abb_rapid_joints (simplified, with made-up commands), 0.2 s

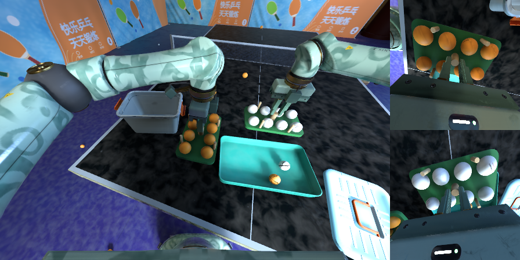R joints 113 50 -105 88 -114 102 17, 554 -319 956, 1 0 -100, -21 -98 0, 19. L joints 101 9 -85 91 130 -116 17, 467 -20 970, 0 -1 -100, 97 -23 0, 19. Torso joints 269. Base. Head 0 50. Camera 172 -1 1299, 64 0 -77, 0 -100 0
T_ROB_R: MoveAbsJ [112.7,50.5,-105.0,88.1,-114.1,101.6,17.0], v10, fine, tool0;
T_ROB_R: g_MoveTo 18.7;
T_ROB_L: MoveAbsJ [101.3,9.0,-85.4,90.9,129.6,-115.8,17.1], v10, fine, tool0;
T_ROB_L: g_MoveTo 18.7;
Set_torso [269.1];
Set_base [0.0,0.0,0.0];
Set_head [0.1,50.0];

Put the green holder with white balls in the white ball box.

T_ROB_R: MoveAbsJ [116.0,52.9,-103.9,98.6,-114.4,105.2,23.3], v300, fine, tool0;
T_ROB_R: g_MoveTo 0.3;
T_ROB_L: MoveAbsJ [103.2,15.6,-83.7,96.6,133.8,-118.8,18.2], v300, fine, tool0;
T_ROB_L: g_MoveTo 0.0;
Set_base [0.1,-0.1,0.0];
